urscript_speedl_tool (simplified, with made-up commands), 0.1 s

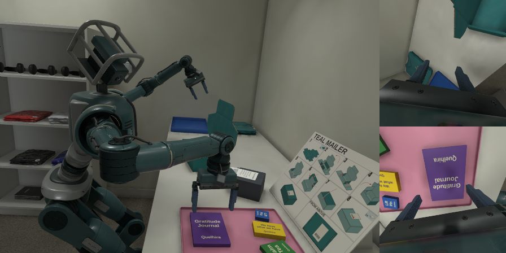R 102 433 691, -2 100 0, -98 -2 -21, 110. L 79 186 1473, 48 87 14, -83 50 -24, 64. Base. Camera 502, 2 25 97, 100 -7 0

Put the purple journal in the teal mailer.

right: speedl(in_tool([0.072, 0.002, 0.047, 0.03, 0.02, 0.37]), a=5)
right: rq_move(1)
left: speedl(in_tool([0.000, -0.003, -0.005, 0.00, 0.03, 0.03]), a=5)
left: rq_move(106)
set_base([0.000, 0.000, 0.00])
